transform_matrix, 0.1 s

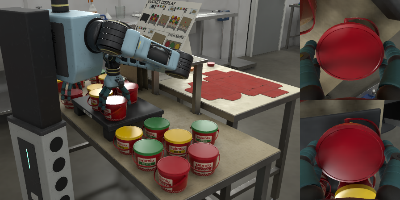R 246 -58 148, 0 0 -100, -92 40 0, 106, tips 19 -60 132, 19 62 132, -19 62 132, -19 -61 132. L 343 355 71, 0 0 -100, -94 -34 0, 112, tips 19 66 131, 19 -66 131, -19 -66 131, -19 65 132. Base. Camera -692 -965 675, 74 56 -37, 60 -80 -1
right matrix: -0.400 -0.916 -0.002 0.246 -0.916 0.400 0.001 -0.058 -0.001 0.002 -1.000 0.148; gripper: 0.106; thumb: 0.019 -0.060 0.132; index: 0.019 0.062 0.132; middle: -0.019 0.062 0.132; ring: -0.019 -0.061 0.132
left matrix: 0.340 -0.940 0.002 0.343 -0.940 -0.340 -0.002 0.355 0.002 -0.002 -1.000 0.071; gripper: 0.112; thumb: 0.019 0.066 0.131; index: 0.019 -0.066 0.131; middle: -0.019 -0.066 0.131; ring: -0.019 0.065 0.132
base: 0.000 0.000 0.000

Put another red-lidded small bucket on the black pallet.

right matrix: -0.401 -0.916 -0.001 0.246 -0.916 0.401 0.003 -0.058 -0.002 0.002 -1.000 0.148; gripper: 0.091; thumb: 0.018 -0.020 0.134; index: 0.022 -0.003 0.127; middle: -0.016 -0.002 0.127; ring: -0.016 0.002 0.127
left matrix: 0.340 -0.940 0.007 0.343 -0.940 -0.340 0.000 0.354 0.003 -0.006 -1.000 0.065; middle: -0.019 -0.065 0.131
